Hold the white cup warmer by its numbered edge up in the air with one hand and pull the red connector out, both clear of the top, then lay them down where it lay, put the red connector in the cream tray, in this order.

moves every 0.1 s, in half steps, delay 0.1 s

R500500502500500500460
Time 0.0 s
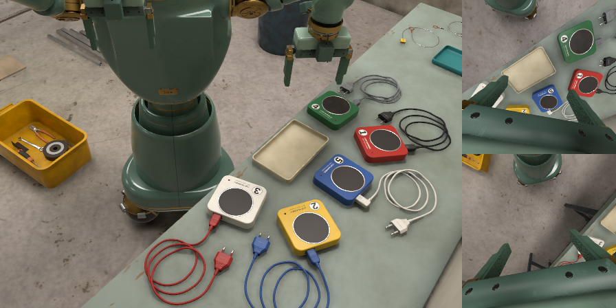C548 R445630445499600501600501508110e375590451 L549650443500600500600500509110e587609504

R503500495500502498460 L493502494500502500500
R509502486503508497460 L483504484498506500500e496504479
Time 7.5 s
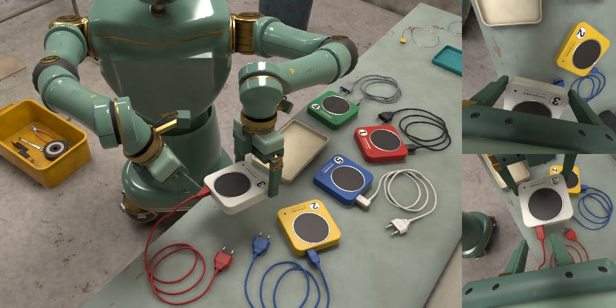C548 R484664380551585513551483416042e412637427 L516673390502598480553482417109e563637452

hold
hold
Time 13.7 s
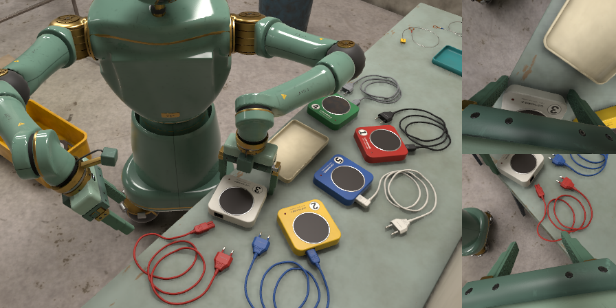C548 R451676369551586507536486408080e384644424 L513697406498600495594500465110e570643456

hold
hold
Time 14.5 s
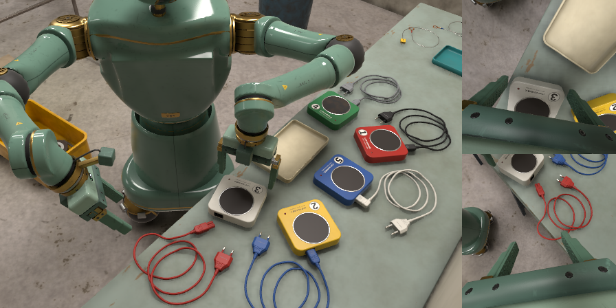C548 R451675369551586507536486408080e384644424 L512689404498600495592500461110e568639456

L459478450498532502500
L456488446495536503460
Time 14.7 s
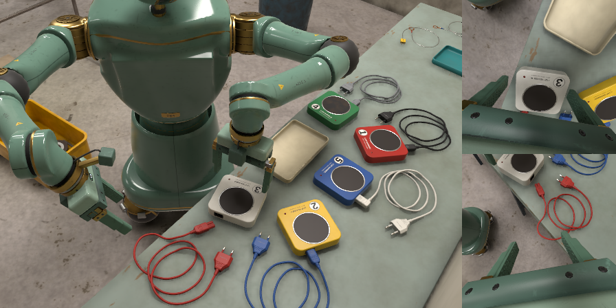C548 R451676369551586507536486408080e384644424 L507685399496600495587501451110e564638453

L458498446495536503460
L456502446495536503460
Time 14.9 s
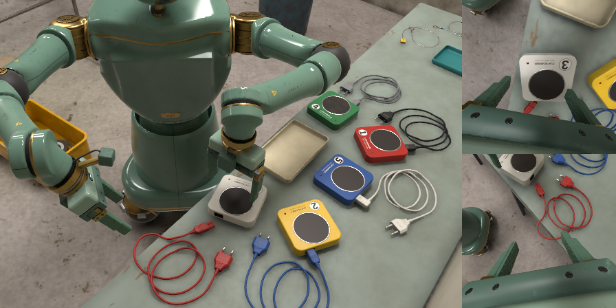C548 R451676369551586507536486408080e384644424 L503684393494600494579501439086e558639448

L456504446495538503471
L456506448495538503500
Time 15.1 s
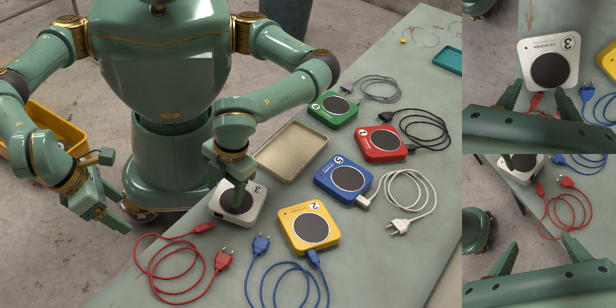C548 R451676369551586507536486408080e384644424 L498685387492600494570502428047e552641444

L459504450493534503500
L463504453493532503500
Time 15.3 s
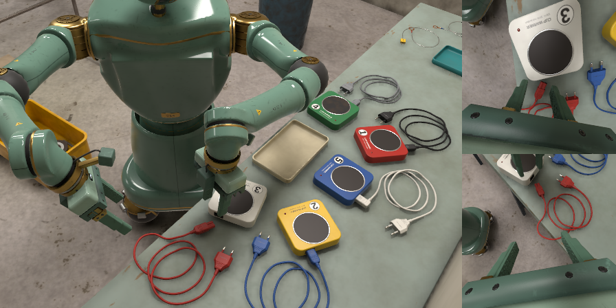C548 R451676369551586507536486408080e384644424 L493686381490599495559502419042e546643440

L471502465496524501500
L480502477498516502500
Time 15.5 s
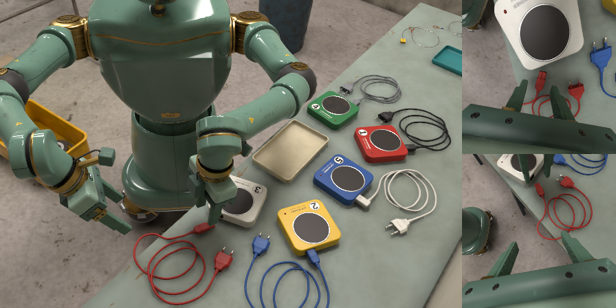C548 R451676369551586507536486408080e384644424 L489686376488599494549501413042e539645437

L492500490
hold
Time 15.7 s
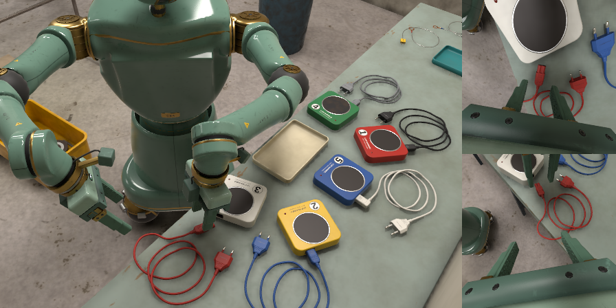C548 R451676369551586507536486408080e384644424 L487686374487599495545501411042e535646436

L500498500498500500500
hold
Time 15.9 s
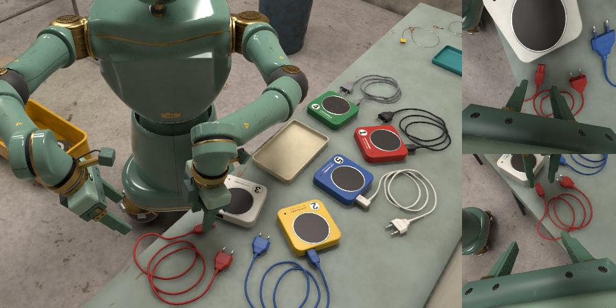C548 R451676369551586507536486408080e384644424 L487686374487599494545501411042e534646436

L500500500
L498510500500494500500
L496524499500490500500
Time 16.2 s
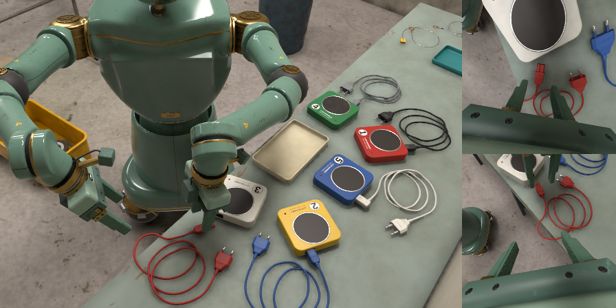C548 R451676369551586507536486408080e384644424 L487686374488599494544500410042e534646436

L496534499498492500500
L496540499498494500500
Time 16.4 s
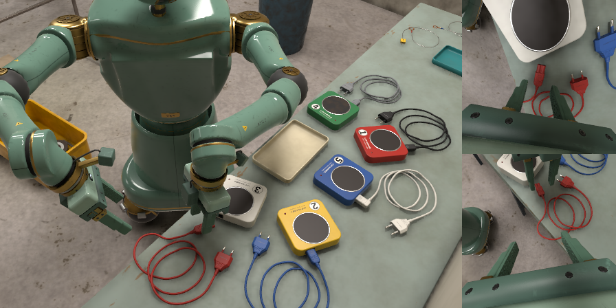C548 R451676369551586507536486408080e384644424 L487689373488599494548500412042e534648436

L498532500500496500500
L500522502
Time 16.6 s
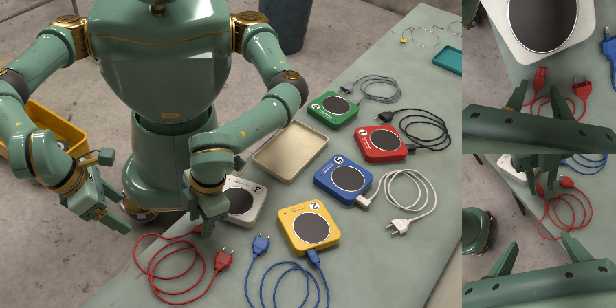C548 R451676369551586507536486408080e384644424 L486694373488599493550500413042e535650435

L500510502
hold
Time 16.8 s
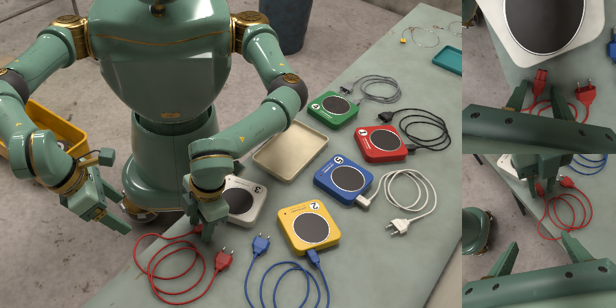C548 R451676369551586507536486408080e384644424 L486696373488599493550500414042e535652435

hold
L500498502500500500460
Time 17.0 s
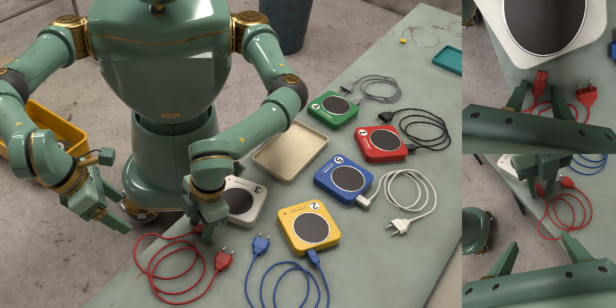C548 R451675369551586507536486408080e384644424 L486697373488599493550500414042e535652435

L500498502500500500460
L500498500500500500463
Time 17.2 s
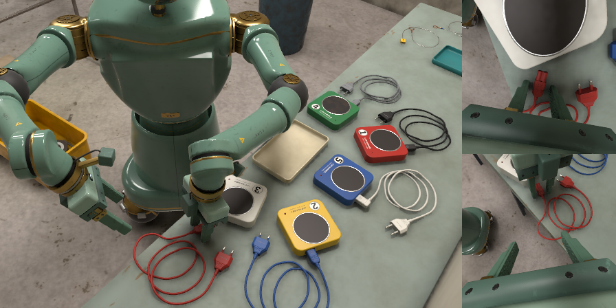C548 R451676369551586507536486408080e384644424 L486697373488599493550500414021e535652435

hold
L500498502
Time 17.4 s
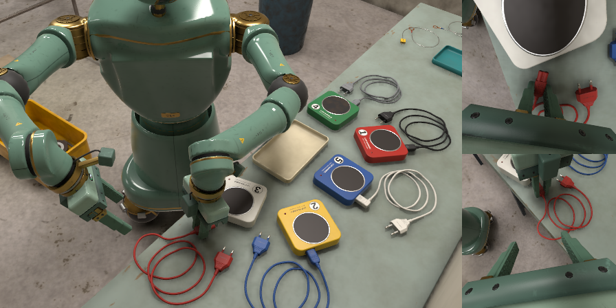C548 R451676369551586507536486408080e384644424 L486697373488599493550500414018e535652435

hold
hold
L502486502500498500500
